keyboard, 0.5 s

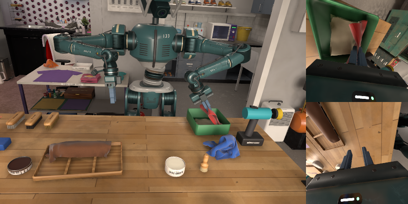R -168 432 918, 9 97 -21, -3 21 98, 31. L 327 497 1003, 55 83 -1, 83 -55 10, 4. Base. Camera 604, 2 43 90, 100 -6 0

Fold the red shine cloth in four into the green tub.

L> a18 f20 s3 i1 e1 l1 x4
